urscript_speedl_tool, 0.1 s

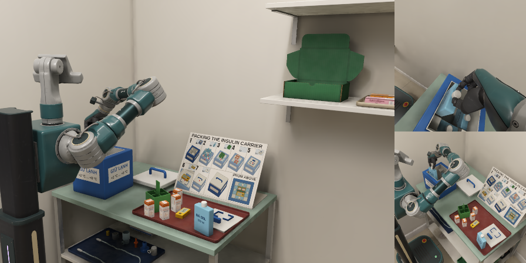R -488 404 1623, -2 99 -17, -88 6 46, 8, tips 19 30 124, 19 60 126, 7 45 63, -10 43 56, -22 41 51. Base. Camera 677, 0 22 98, 100 -2 0

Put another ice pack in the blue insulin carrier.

speedl(in_tool([-0.004, -0.012, 0.028, -0.05, 0.02, -0.01]), a=5)
rq_move(255)
set_thumb([0.000, 0.000, 0.000])
set_index([0.000, 0.000, 0.000])
set_middle([0.000, 0.000, 0.000])
set_ring([0.000, 0.000, 0.000])
set_little([0.000, 0.000, 0.000])
set_base([0.000, 0.000, 0.00])
